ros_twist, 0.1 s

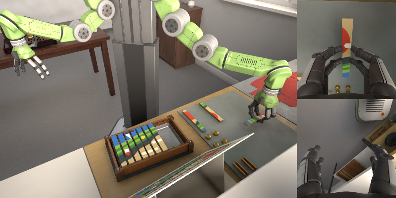R 349 -384 235, 0 0 -100, 0 100 0, 126, tips 18 -74 147, 18 74 147, -18 74 147, -18 -74 147. L 202 722 54, 0 0 -100, 74 67 1, 17, tips 19 16 146, 18 -17 146, -18 -17 146, -18 16 146. Base. Camera 1009 426 721, -75 -24 -61, -28 96 -3

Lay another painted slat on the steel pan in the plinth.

right_twist: {linear: {x: 0.000, y: 0.000, z: 0.000}, angular: {x: 0.00, y: 0.00, z: 0.00}}
right_gripper: {position: 0.126}
right_thumb: {thumb_x: 0.000, thumb_y: 0.000, thumb_z: 0.000}
right_index: {index_x: 0.000, index_y: 0.000, index_z: 0.000}
right_middle: {middle_x: 0.000, middle_y: 0.000, middle_z: 0.000}
right_ring: {ring_x: 0.000, ring_y: 0.000, ring_z: 0.000}
left_twist: {linear: {x: 0.093, y: -0.169, z: 0.055}, angular: {x: -0.12, y: -0.09, z: -0.66}}
left_gripper: {position: 0.003}
left_thumb: {thumb_x: 0.000, thumb_y: 0.000, thumb_z: 0.000}
left_index: {index_x: 0.000, index_y: 0.000, index_z: 0.000}
left_middle: {middle_x: 0.000, middle_y: 0.000, middle_z: 0.000}
left_ring: {ring_x: 0.000, ring_y: 0.000, ring_z: 0.000}
cmd_vel: {linear: {x: 0.000, y: 0.000}, angular: {z: 0.00}}
